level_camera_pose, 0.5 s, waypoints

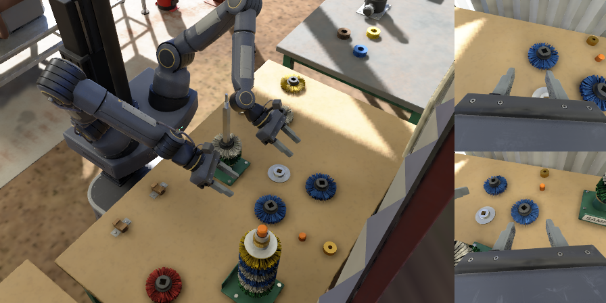R 13 1036 736, 78 60 -18, -23 0 -97, 55. L 213 1073 911, 74 55 -38, -46 0 -89, 55. Base. Camera 1894, 0 77 64, 100 0 0
R503759434578560482477500403055 L553768478574555462454500411055 B500500500

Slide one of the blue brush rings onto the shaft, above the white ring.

L572777455578555472466500406055
